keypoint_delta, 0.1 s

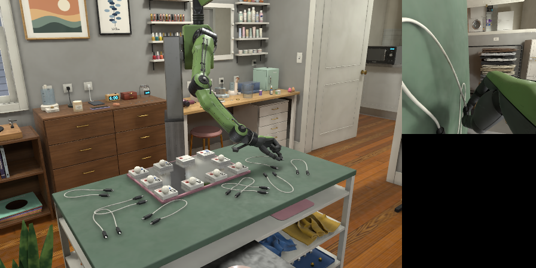R 343 534 1355, 65 60 -46, 64 -10 76, 1, tips 13 35 124, 16 59 125, 7 45 66, -10 42 58. Base. Camera 1415, -1 29 96, 100 2 0

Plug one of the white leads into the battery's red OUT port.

R500484490507504515501503508t501505499i501495499m500500500r500500500 B500500500
